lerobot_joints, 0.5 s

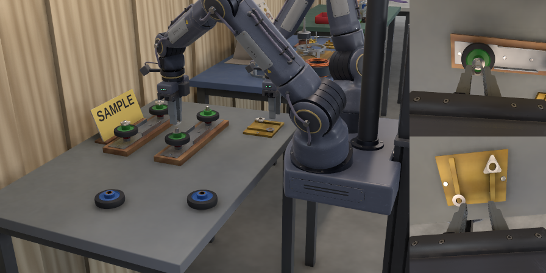R joints -49 23 -41 136 -11 30 19, 297 -166 62, 0 -1 -100, 0 -100 1, 36. L joints -9 38 8 90 -28 61 31, 503 124 117, 0 -1 -100, 1 -100 1, 18. Torso joints 529. Base. Camera -241 1398 657, 42 -82 -38, -90 -44 -4
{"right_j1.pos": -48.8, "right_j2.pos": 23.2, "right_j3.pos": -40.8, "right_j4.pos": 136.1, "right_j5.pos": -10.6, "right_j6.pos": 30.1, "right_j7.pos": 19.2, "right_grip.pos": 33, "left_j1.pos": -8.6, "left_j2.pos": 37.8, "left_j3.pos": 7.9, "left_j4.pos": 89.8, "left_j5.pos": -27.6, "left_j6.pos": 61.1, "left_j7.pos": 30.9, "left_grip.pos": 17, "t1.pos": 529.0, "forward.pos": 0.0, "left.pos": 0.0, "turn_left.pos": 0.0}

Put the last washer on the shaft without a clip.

{"right_j1.pos": -51.5, "right_j2.pos": 27.9, "right_j3.pos": -36.3, "right_j4.pos": 134.7, "right_j5.pos": -6.2, "right_j6.pos": 28.6, "right_j7.pos": 23.3, "right_grip.pos": 33, "left_j1.pos": -8.7, "left_j2.pos": 37.7, "left_j3.pos": 7.9, "left_j4.pos": 89.8, "left_j5.pos": -27.6, "left_j6.pos": 61.0, "left_j7.pos": 31.0, "left_grip.pos": 0, "t1.pos": 529.0, "forward.pos": 0.0, "left.pos": 0.0, "turn_left.pos": 0.0}
